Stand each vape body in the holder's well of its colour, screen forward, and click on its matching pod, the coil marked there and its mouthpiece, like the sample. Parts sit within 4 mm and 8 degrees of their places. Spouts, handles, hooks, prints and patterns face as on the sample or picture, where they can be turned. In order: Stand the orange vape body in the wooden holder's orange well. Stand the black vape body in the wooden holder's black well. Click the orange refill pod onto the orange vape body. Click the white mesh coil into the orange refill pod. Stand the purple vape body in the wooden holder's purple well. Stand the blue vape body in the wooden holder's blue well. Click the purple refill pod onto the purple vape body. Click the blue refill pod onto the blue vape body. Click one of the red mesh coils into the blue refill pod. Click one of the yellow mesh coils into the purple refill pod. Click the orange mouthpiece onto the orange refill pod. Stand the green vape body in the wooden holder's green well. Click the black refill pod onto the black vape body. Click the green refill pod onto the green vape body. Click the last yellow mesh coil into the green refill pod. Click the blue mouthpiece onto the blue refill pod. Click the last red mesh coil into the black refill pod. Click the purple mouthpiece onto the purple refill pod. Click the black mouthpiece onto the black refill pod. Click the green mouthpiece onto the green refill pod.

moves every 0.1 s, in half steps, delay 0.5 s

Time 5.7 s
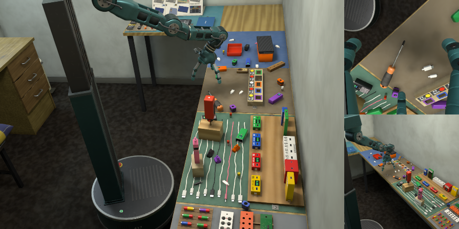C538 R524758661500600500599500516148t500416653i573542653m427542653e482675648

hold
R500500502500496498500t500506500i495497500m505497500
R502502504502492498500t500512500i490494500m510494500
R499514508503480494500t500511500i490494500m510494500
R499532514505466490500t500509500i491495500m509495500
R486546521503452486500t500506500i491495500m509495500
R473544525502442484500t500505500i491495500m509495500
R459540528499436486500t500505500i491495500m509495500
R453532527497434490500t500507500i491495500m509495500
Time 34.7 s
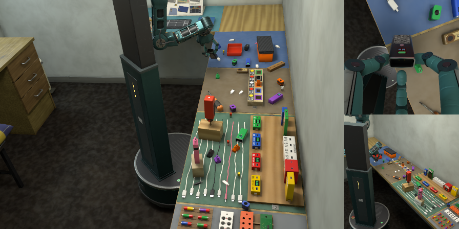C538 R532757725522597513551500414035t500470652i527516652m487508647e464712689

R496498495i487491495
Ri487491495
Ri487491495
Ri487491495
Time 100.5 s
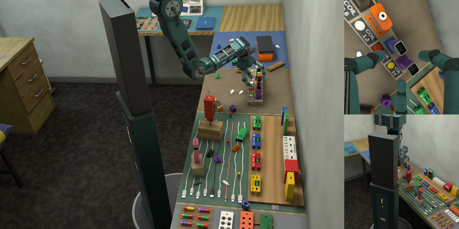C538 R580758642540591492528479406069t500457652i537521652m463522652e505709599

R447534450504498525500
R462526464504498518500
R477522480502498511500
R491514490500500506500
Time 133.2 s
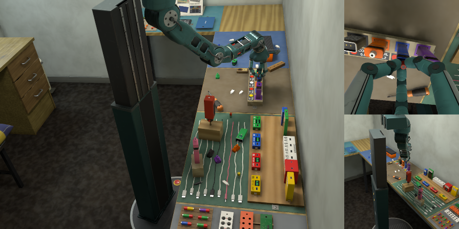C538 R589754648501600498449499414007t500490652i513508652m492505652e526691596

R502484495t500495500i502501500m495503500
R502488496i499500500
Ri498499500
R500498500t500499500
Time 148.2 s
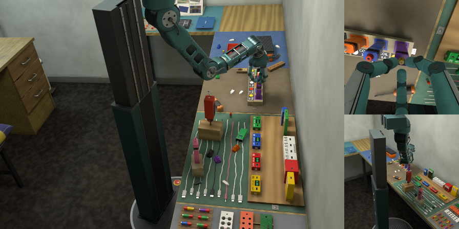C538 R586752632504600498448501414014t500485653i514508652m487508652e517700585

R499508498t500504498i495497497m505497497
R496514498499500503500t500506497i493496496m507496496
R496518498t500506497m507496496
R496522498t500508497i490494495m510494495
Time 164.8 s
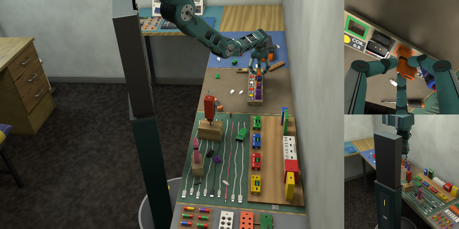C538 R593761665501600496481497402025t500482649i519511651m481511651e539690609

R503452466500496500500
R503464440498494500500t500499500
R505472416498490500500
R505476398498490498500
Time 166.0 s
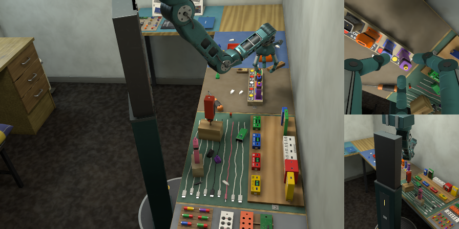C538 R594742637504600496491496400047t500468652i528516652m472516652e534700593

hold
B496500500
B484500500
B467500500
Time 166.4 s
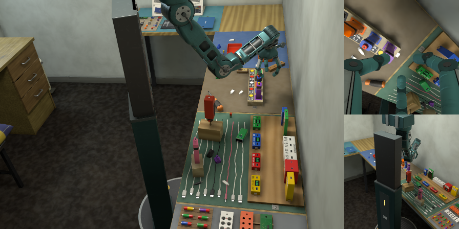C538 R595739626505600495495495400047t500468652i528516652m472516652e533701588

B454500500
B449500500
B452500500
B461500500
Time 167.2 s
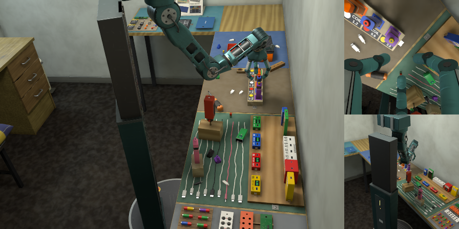C538 R578740623504600495495495400047t500468652i528516652m472516652e516701585

R492496501 B472499553
R482490502 B469498556
B472499549
R498500500500498500500 B481499533
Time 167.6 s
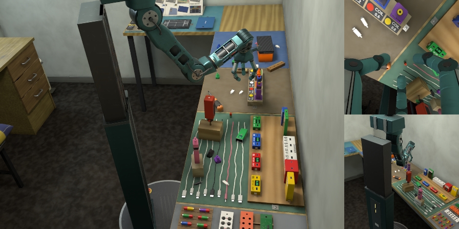C538 R566739622505600495495495400047t500468652i528516652m472516652e505701584

R513506497
hold
R513504499499502502500
hold
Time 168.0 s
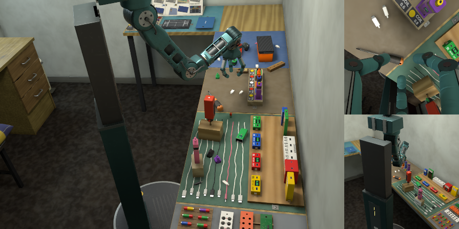C538 R548740636505600495508495400047t500468652i528516652m472516652e492701590

hold
hold
hold
hold
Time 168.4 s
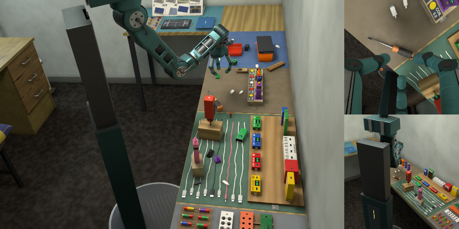C538 R539739640505600496515495401047t500468652i528516652m472516652e486701592

hold
R502502501
hold
R498500493
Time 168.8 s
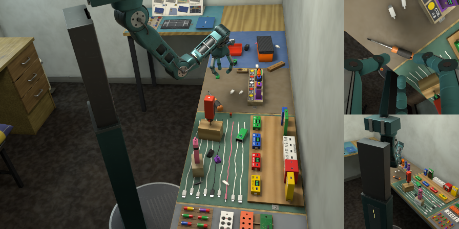C538 R539739640505600495514495401047t500468652i528516652m472516652e486701592

R501504482500498500500
R507514462500494500500
R510522443499492498500
R512530420497488497500
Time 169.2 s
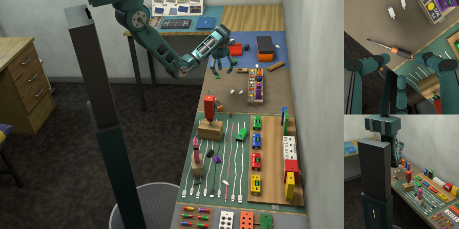C538 R540740640505600495514495401047t500468652i528516652m472516652e486701592

R512534406497486497500
R512536398499486498500
R513538396497486497500
R515538396497484497500
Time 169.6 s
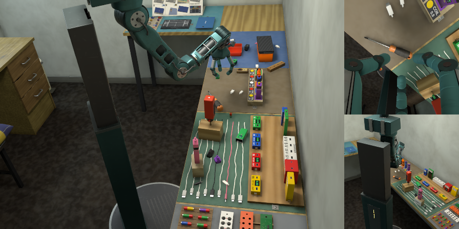C538 R540741637505600495516495401047t500468652i528516652m472516652e486702590

R515538396496484499500
R515538396496484499500
R514538398495486496500
R512538398495486496500
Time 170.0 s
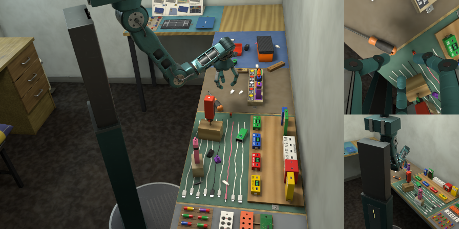C538 R543748618508600495525493403047t500468652i528516652m472516652e483705581

R512538398497484497500
R512538398497484497500
R510538399495484496500
R506534406495484496500
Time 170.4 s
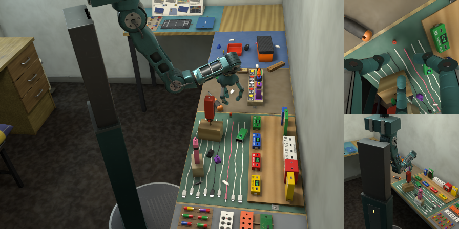C538 R546755596510599494535491407047t500468652i528516652m472516652e482706573

R503530418497486497500
R499526444496490499500
R499520468498494499500
R501512488
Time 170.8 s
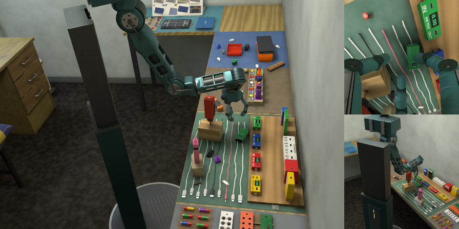C538 R549765572513599493546488412047t500468652i528516652m472516652e484706565

hold
R500502500498500499500
hold
hold
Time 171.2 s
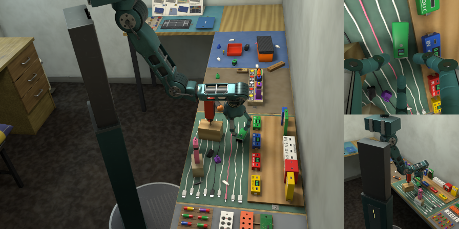C538 R549770558515599493553485417047t500468652i528516652m472516652e485705561

R501508498
R501520496499504502500
R501528496
R501532498
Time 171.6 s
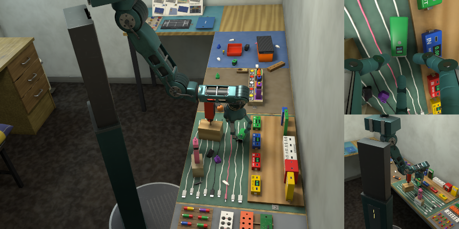C538 R549772556516598493554485417047t500468652i528516652m472516652e486704560

R500532500
R500530500
R500524500
R500518500
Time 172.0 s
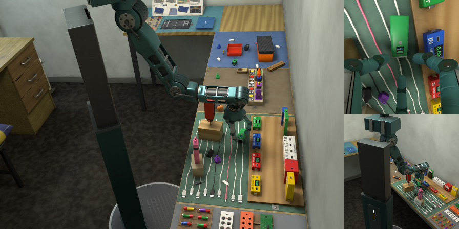C538 R549774556515598492554485417047t500468652i528516652m472516652e486704560

R500510500
R500504500
hold
Rt500499501
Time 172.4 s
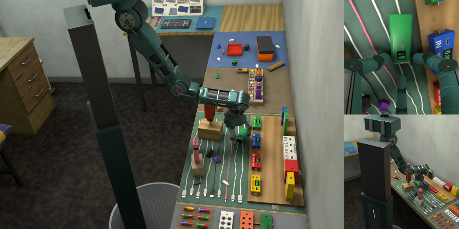C538 R549781555515599492553485417047t500468652i528516652m472516652e488703560

Rm501500500
Rt500503501i496498500m504498500
Rt500504500
Rt500504500i496498500m504498500
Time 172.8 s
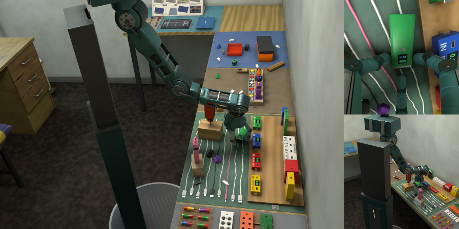C538 R549783555515599492553485417047t500468652i528516652m472516652e489703559

Rt500501500i499500500m501499500
hold
hold
Rt500501500i498499500m501500500
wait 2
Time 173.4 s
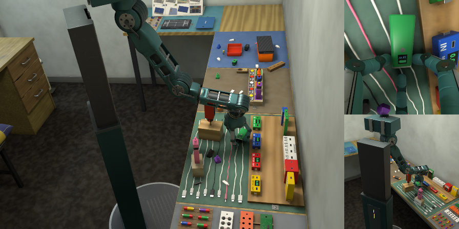C538 R549783555515599492553485417040t500471652i525514652m476514652e489703559

Rt500502500i498499499
hold
R500500500
R500494500
R501484502
R504474507
R506466514
R510460524
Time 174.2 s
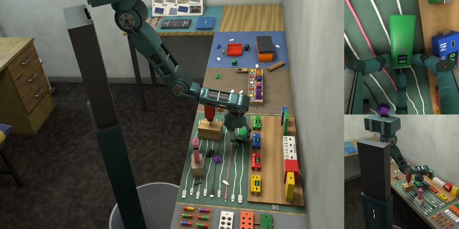C538 R549783555515599492553485417039t500471653i524514652m477513652e489703559

R516458532
R519460535
R518468532
R514478525
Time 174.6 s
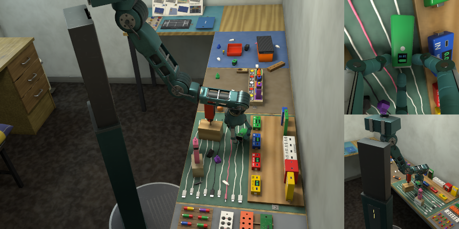C538 R550778557515599492553485417039t500472653i524514652m477513652e488703560

R508488515
hold
hold
R500500500
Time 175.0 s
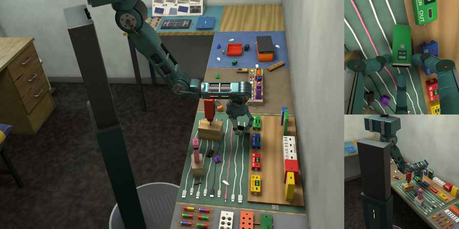C538 R553771563515598492553485417039t500472653i524514652m477513652e489703562

hold
R500496500t500503499i496498499m503498499
R500486500t500504498i495497498m504498498
R497476495501504496500m504498498
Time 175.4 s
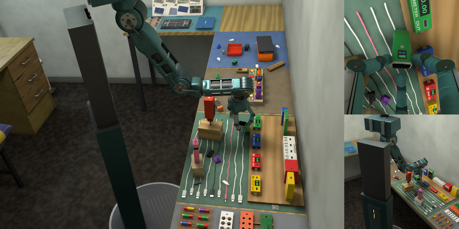C538 R555769565515599492553485417039t500472653i524514652m477513652e490703563

R486462482501516488500t500505498i494497498m503498499
R477452462502524480500t500505499
R474450439502526471500i494497498
R484456418495516467500t500506499i492496498m502499500
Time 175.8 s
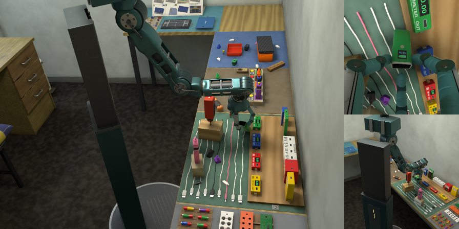C538 R555767565515598492553485417037t500472652i524514652m479512651e490703563

R502468405482494470500t500507498i491495497m503498499
R516478399468474474500t500508497i490494496m504498498
R515486396459462482500i489494496m504498498
R507486396453456489500t500509496i488493495m504498498
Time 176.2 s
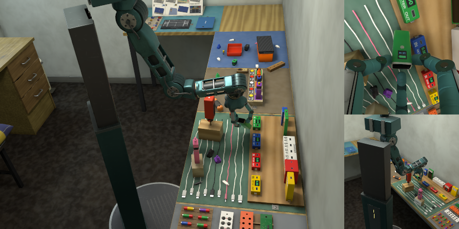C538 R552760560524597490541481411034t500473652i524514652m482510650e483706563

R496482397451454497500i487493495
R492478398449454504500
R490472402451454511500t500509497
R492466402452454515500
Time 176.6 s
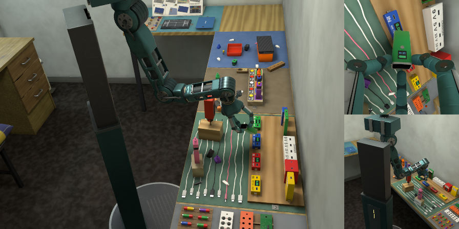C538 R553753540545587480542460418031t500473652i523514652m485509649e474709560

R491460406454456522500
R490456410456458525500
R489458420462464525500
R489464435469470520500
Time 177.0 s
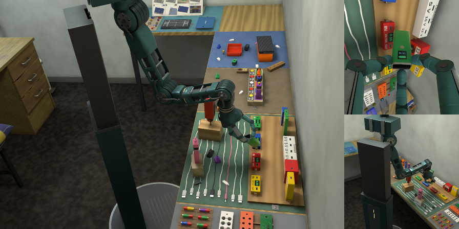C538 R553749518555577468563437454028t500473652i523513652m488507648e474708557

R494474457479480515500
R496486476487488509500
R499494489
hold
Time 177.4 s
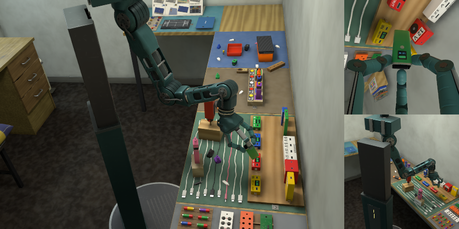C538 R550740496554575462581442501028t500473652i523513652m488507648e479706551

hold
R501500502500500500500
B500500503
R500500500 B501500510
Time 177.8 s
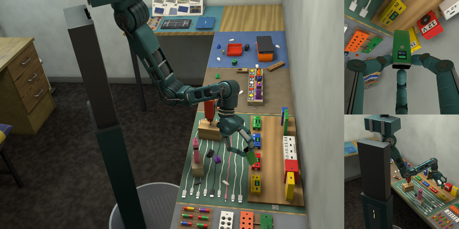C538 R549736490553575460584449516028t500473652i523513652m488507648e480705549

B503500520
R501498502 B504500532
B505500542
B506500551
B508500558
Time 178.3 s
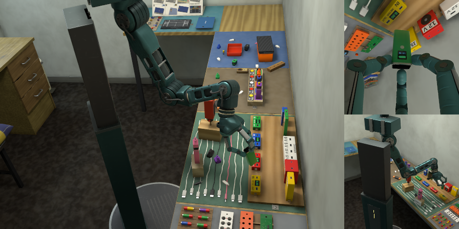C538 R549736490553575460584449516028t500473652i523513652m488507648e481705549

B509500566
R501500503 B509501573
B510501579
B511501582
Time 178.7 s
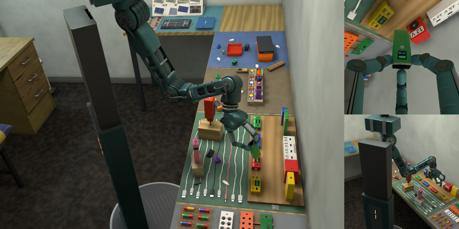C538 R556736500556575464583449522028t500473652i523513652m488507648e483705554

B511501585
R499500502500498500500 B511501588
B512501589
B512501588
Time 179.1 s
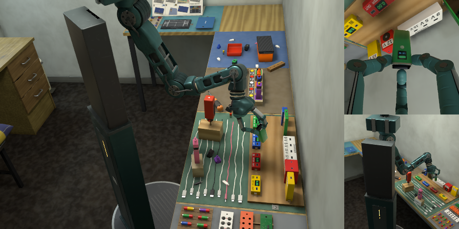C538 R568736524561575474578449537028t500473652i523513652m488507648e486705564

B512501588
B511501585
B510501580
B509501573
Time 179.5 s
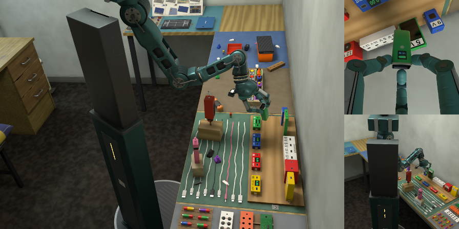C538 R577736559566575489567449554028t500473652i523513652m488507648e488705579

B509501567
B509500559
R502500499 B507500551
R502500499 B506500543
